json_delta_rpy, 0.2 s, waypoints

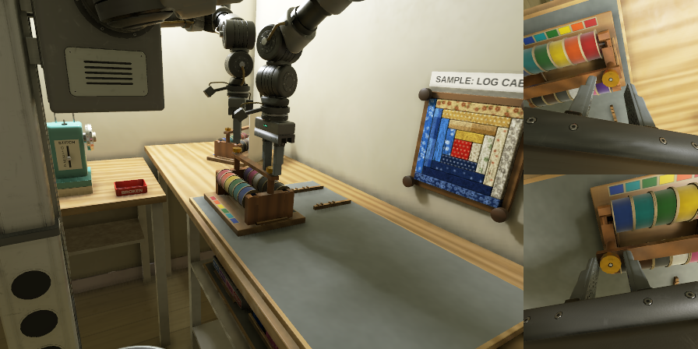R 403 -130 975, 0 0 -100, 2 100 0, 36. L 417 89 1009, 0 0 -100, 51 86 0, 42. Base. Camera -30 -771 1206, 51 81 -31, 85 -52 4

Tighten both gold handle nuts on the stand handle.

{"right": {"position": {"x": 0.1, "y": -0.2, "z": -0.1}}, "left": {"position": {"x": 0.0, "y": -0.3, "z": 0.0}}}
